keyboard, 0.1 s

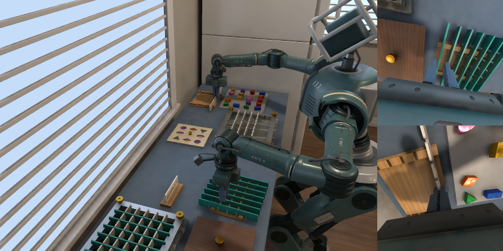R 143 768 1619, 0 100 -1, 95 0 -32, 3. L 104 720 774, 0 100 0, 39 0 92, 17. Base. Camera 799, -1 51 86, 100 1 0

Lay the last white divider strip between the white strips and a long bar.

R> r11 x3
